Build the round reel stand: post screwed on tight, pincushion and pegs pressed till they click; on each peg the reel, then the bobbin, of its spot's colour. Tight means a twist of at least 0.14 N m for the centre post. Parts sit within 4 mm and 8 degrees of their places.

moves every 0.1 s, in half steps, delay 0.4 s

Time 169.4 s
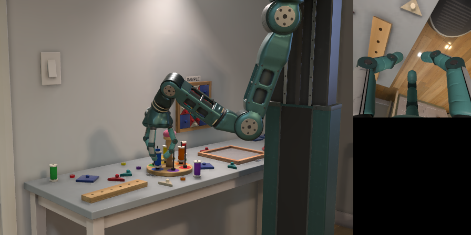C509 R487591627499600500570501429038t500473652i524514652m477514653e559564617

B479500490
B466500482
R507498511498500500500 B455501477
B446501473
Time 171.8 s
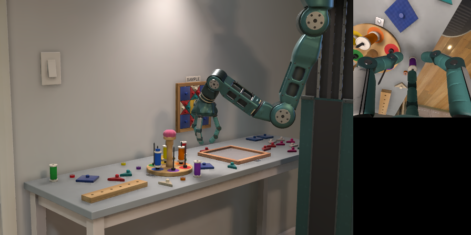C509 R527591695500600500559500419038t500473652i524514652m477514653e596564673

R483500458500496500500
R479524442500496500500
R480544444500494500500
R483554458500494500500
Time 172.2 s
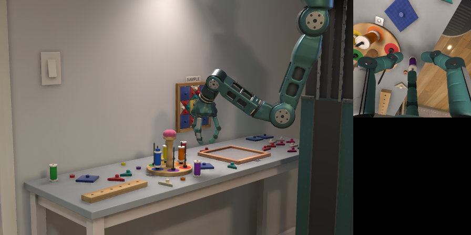C509 R526590693500600500559500419038t500473652i524514652m477514653e594564673

R489548475500496500500
R495534489
R498516496
hold
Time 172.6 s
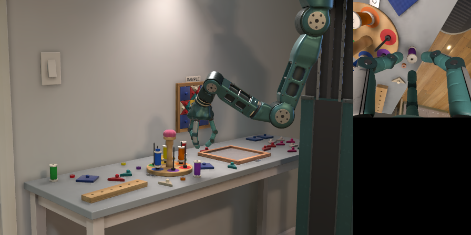C509 R522596682500600500562500421038t500473652i524514652m477514653e594564670

R500500500
hold
hold
R498508498500498500500
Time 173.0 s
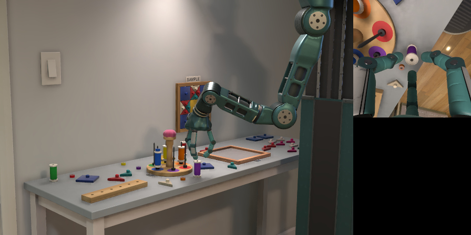C509 R521602680500600500563500422038t500473652i524514652m477514653e595564669

R496518496
R498524496
R500526498
R500524500
R500520500t500502500i498499500m503498500
R500512500t500508500i493496500m508495500
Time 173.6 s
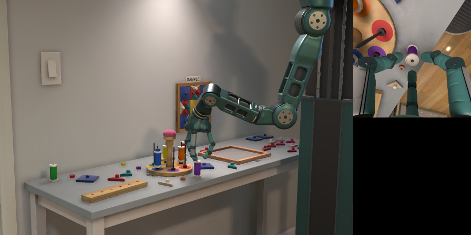C509 R520604679500600500563500423038t500473652i524514652m477514653e595564669

Rt500511500i490494500m511494500
R500502500t500510500i491495500m505497499
Rt500505500i495497500m505497499
Rt500501499i497498498m505497498
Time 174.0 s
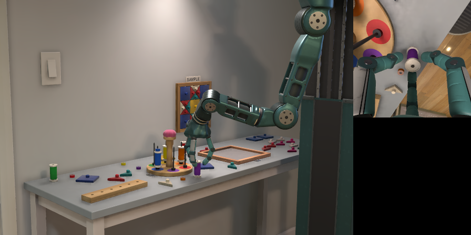C509 R520610679500600500563500423036t500474652i523513652m478513653e596564669

Rt500504497i492496495m510494495
Rt500508495i488494493m513493493
R500500500
R500498500
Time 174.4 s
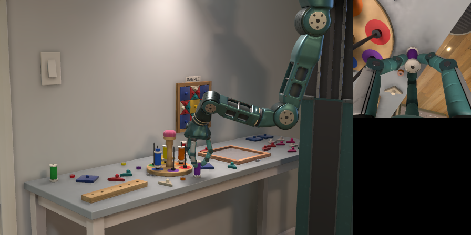C509 R520610679500600500563500423021t500482653i517510653m484509653e596564669

R500486500t500507497
R500472500
R496450500
R490432503500498500500
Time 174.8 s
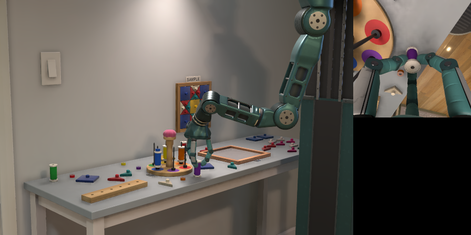C509 R520610679500600500563500423019t500482651i516509652m485509652e596564669

R479418508500492500500
R469410512500486498500
R463408512500480498500
R461410512500476500500
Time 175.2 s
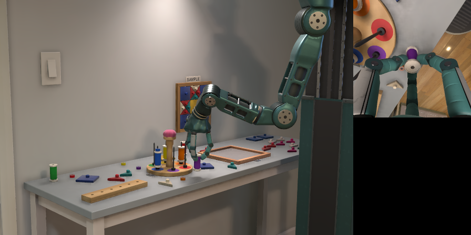C509 R519600679500600500564500423019t500482651i516509652m485509652e594563669

R457414513500474500500
R451424514500472500500
R447450514500476500500
R447476512500482500500
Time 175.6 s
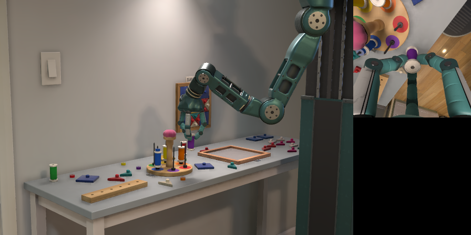C509 R512581682500600500574500433019t500482651i516509652m485509652e581558670

R461498508500488500500
R478510504
R492510503
hold
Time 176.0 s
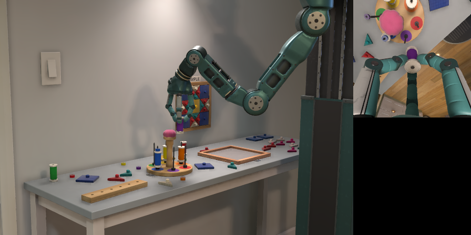C509 R501569685500600500585500447019t500482651i516509652m485509652e569551673

hold
R500514500496500500500
R500528500494500499500
R502544500496500496500
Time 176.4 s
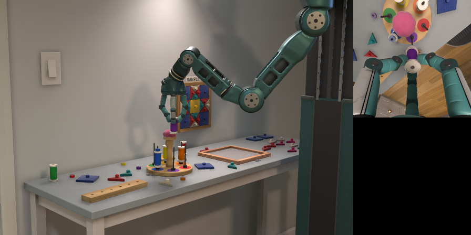C509 R498571686500600500586500449019t500482651i516509652m485509652e567550674

R502552498
R500544498
R500534500
R500532500
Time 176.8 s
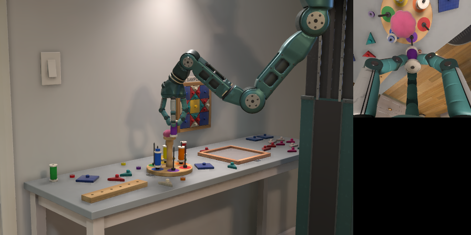C509 R498576686502600497586497449019t500482651i516509652m485509652e569551674

R500536500
R500550500
R500564498t500505498i492496496m509495496
R500564498t500502500i497498499m503498499
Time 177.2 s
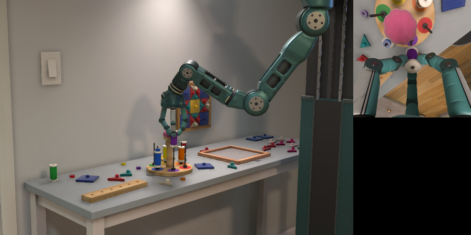C509 R498585685502600497586497449019t500482651i516509652m485509652e572553674

R502556498t500499500i501500500m499500500
R500540500t500499500m499501500
R500526500t500498499i501501499m499501499
R500514500t500498500i502501500m498501500
